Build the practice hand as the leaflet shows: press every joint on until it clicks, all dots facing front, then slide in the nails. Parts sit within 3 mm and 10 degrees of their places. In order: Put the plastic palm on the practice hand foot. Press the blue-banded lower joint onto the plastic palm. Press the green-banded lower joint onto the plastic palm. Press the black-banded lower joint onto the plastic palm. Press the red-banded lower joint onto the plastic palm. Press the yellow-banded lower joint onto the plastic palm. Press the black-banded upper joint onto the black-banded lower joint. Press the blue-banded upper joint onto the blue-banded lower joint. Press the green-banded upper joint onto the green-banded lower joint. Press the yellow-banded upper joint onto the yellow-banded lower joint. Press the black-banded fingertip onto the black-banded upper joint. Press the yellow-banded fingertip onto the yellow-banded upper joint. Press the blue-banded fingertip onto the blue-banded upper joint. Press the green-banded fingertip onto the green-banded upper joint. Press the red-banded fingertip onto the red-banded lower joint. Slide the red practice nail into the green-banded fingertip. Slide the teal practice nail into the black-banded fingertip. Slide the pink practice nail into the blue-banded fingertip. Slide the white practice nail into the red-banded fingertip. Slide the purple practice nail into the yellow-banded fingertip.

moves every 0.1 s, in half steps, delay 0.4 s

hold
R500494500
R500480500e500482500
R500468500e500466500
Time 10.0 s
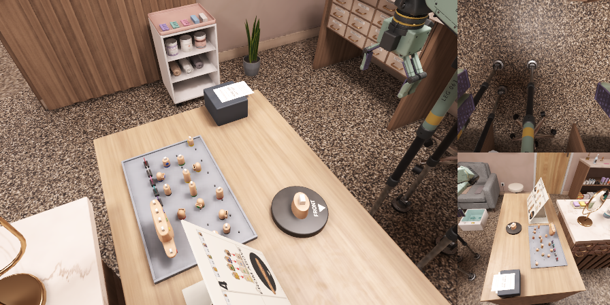C548 R592611408500600500454500589120e624574327

R500464500e500458500
R500472500e500470500
R500486500
hold
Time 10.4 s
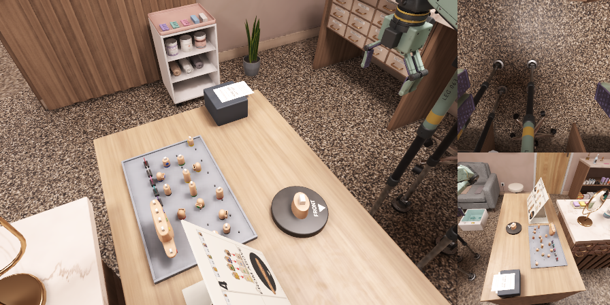C548 R592607408500600500454500589120e624570327

hold
hold
hold
B501499500
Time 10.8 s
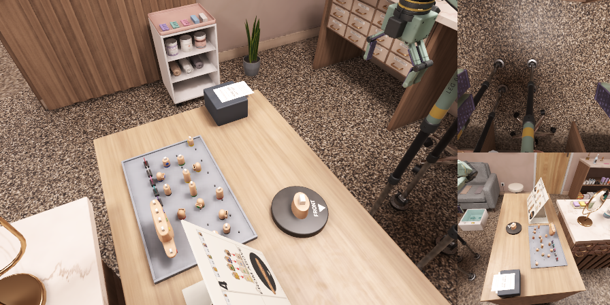C548 R592604408500600500454500589120e624566327

B503496500
B507491500
B510486500
B514481500
B517477500
B519473500
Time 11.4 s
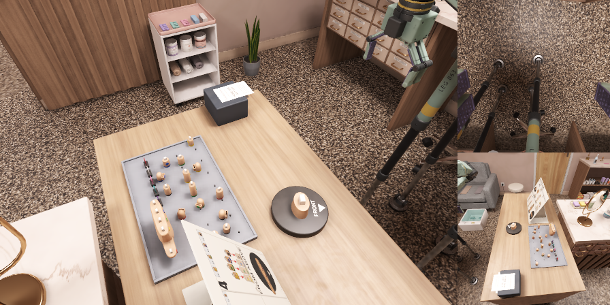C548 R592603408500600500454500589120e623566328

B522469500
B525466500
B527464500
B529461501
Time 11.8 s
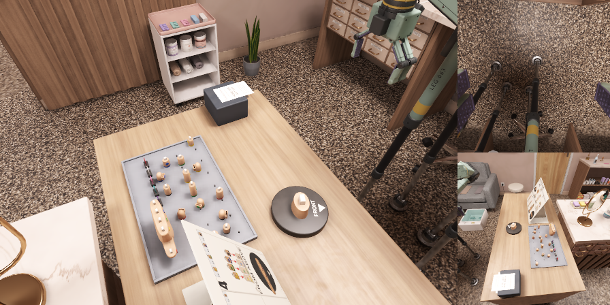C548 R583603413500600500454500589120e613566333

B530458501
B532456500
B533455500
B534454500
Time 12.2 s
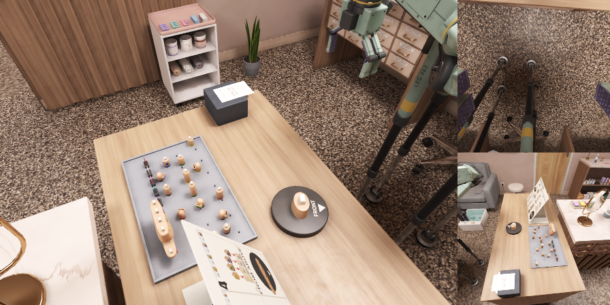C548 R567604421500600500454500589120e596566341

B534453500
B534454500
B533455500
B533456501
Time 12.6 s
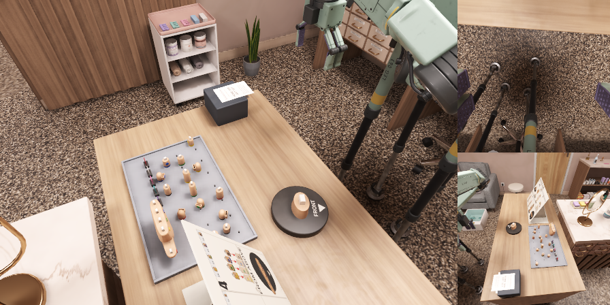C548 R547603430500600500454500589120e576566351

B532456500
B530459500
B528461500
B525465501
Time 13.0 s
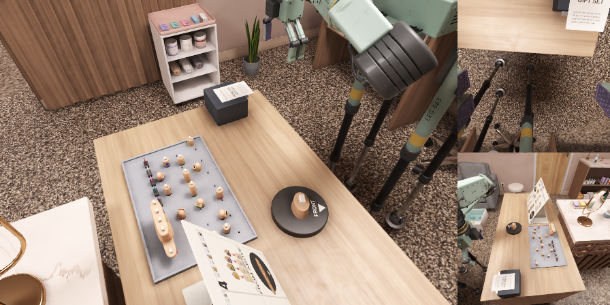C548 R526604441500600500454500589120e555566361

B523468500
B521472500
B519475500
B515479500
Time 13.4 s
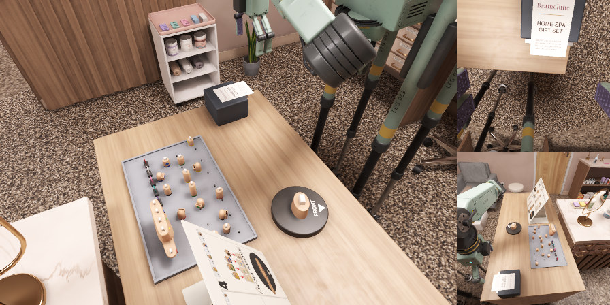C548 R507604450500600500454500589120e537566370

B512483500
B508488500
B505493500
hold
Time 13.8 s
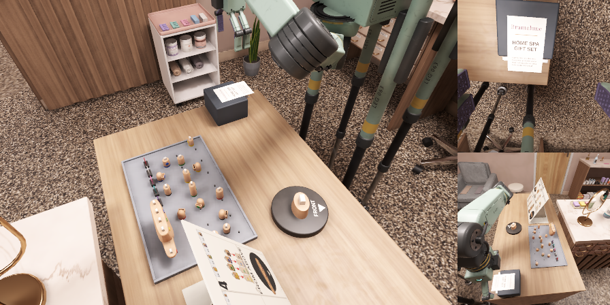C548 R494604456500600500454500589120e525566376

hold
hold
hold
hold
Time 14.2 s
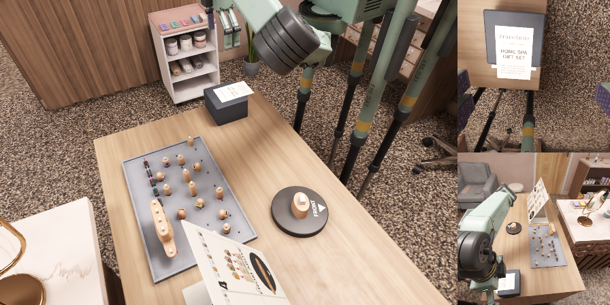C548 R490604459500600500454500589120e522566378

R506496477
R513492448
R520488416500502500500
R522486400e585534453
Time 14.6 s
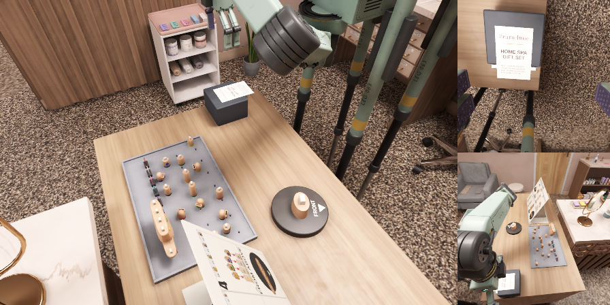C548 R490604458500600500454500589120e522566378

R524484391500502500500e623510460
R527484389498504500500e644488475
R527484389498504500500e646482490
R525484389e630490500
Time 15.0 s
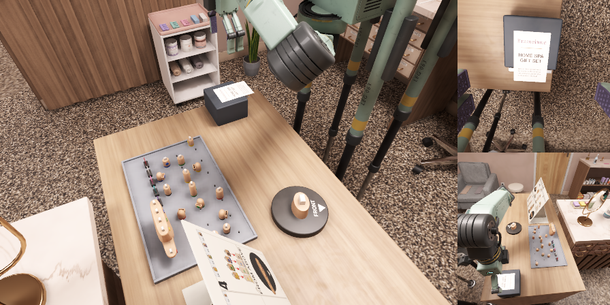C548 R493601444500600500455500589120e533573369

R525482387498502500500e621490509
R527482389498504500500e609488518
R527482389e599484524
R525484387498502500500e579494521
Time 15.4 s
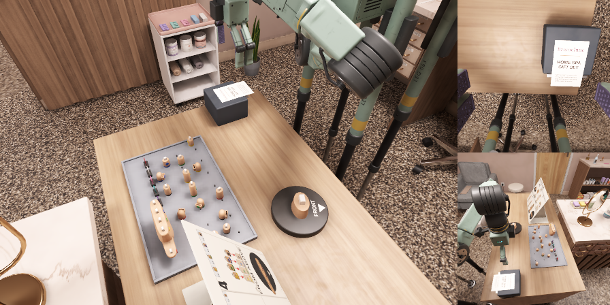C548 R499598421500600500457499590120e562572366

R525484389498502500500e565494522
R523488395498502500500e551494520
R518494416498502500500e533502510
R512504441e516512500
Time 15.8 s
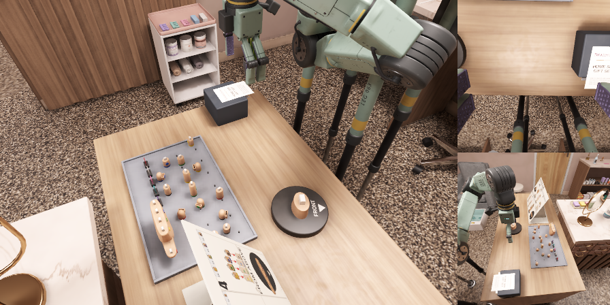C548 R504594398500600501459499591120e582571370

R505508470e507510498
hold
R500500498
hold
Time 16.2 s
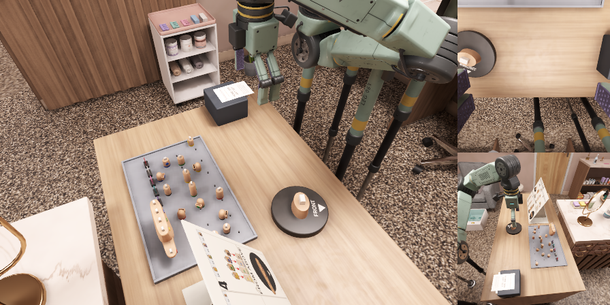C548 R508593381500600501460499592120e589572372

R497502497500498500460
R481510485500490500460
R464522471500478500460
R443536453500462500460
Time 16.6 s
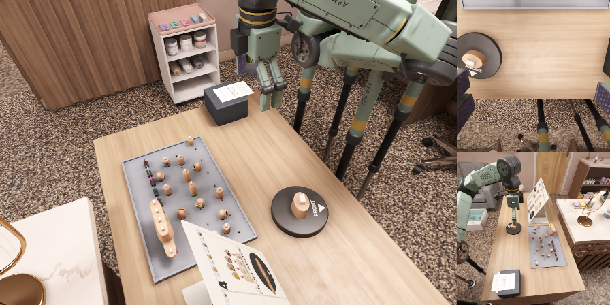C548 R509594379500600500460500592120e590572372

R430546440498448500460e455488491
R421550434498438500460e447486491
R418552431498432501460e440488492
R420550431498430501468
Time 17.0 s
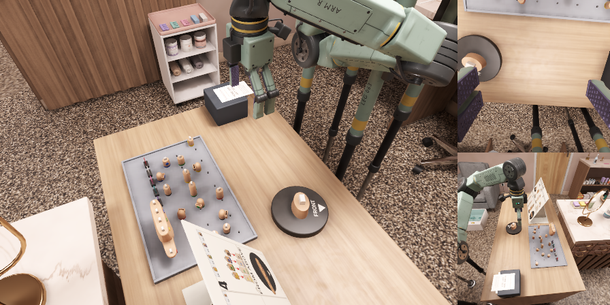C548 R502598374500600501447500585098e585572371

R422550432498428501500
R421550434498428501500
R418552431497426503500
R418552431497428503500
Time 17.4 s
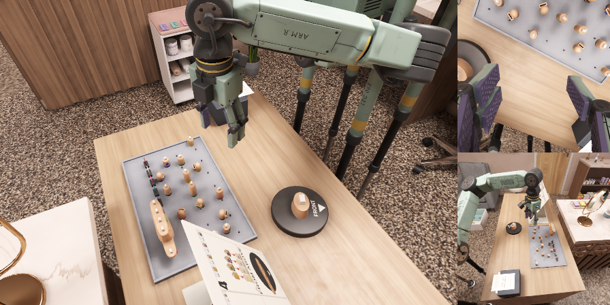C548 R486609360501600501414501552061e572570368

R420552431498432501500
R419552433498436501500
R423550436498442501500
R440548449498458501500
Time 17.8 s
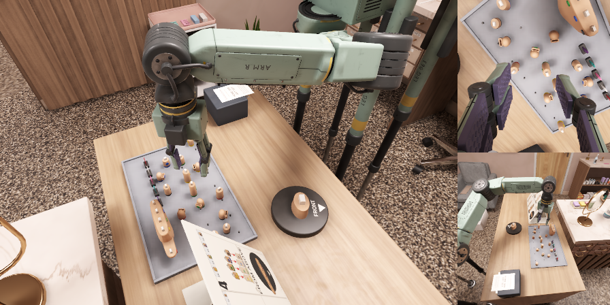C548 R470619346501600500400501504048e557572366

R457540463498474501500
R479524483498488501500
hold
hold
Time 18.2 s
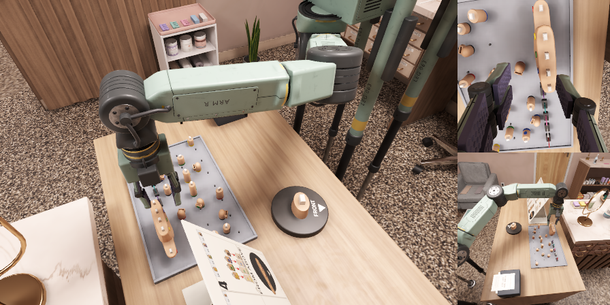C548 R455629333501600501406501465048e538578366

hold
R504506507500498502500
R511514513
R510528511
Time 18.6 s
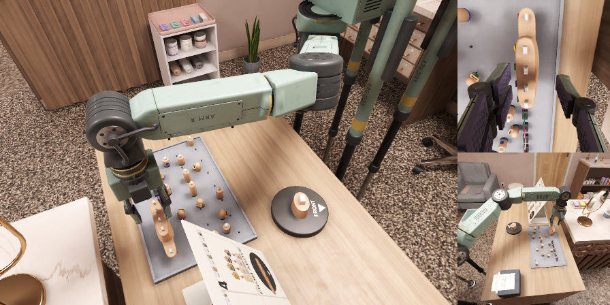C548 R453632331501600500408501460048e535580366

R505538503500500502500
R500542502
R500536500
R500526500
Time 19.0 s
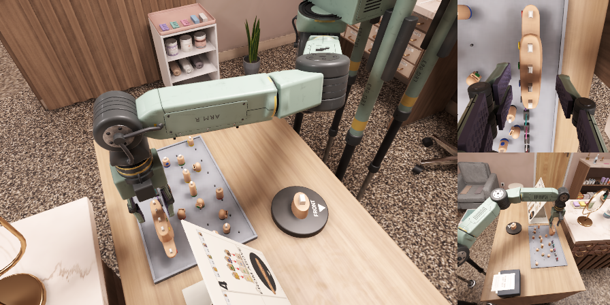C548 R454635333500600499409500459048e539581365

R500516500
hold
hold
R500498500500500500460
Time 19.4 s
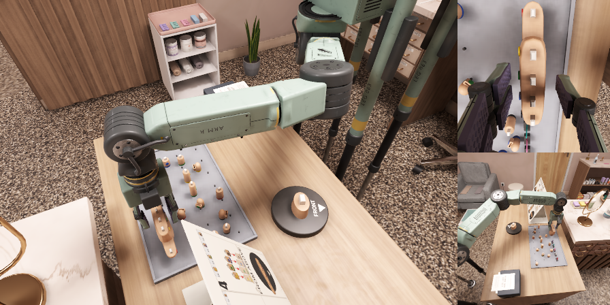C548 R454642333499600499409499459048e540584364

R500500500500500500460
R500500500500500500460
R500500500500500500460
hold
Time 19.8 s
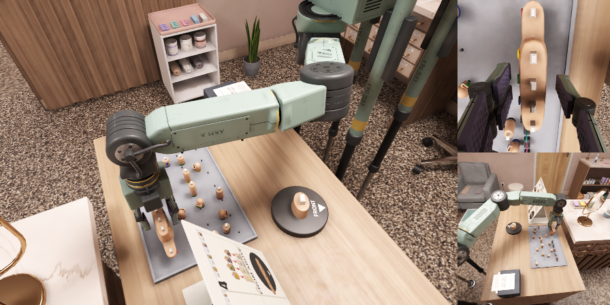C548 R454643333499600499409499459047e540585364

hold
hold
hold
hold
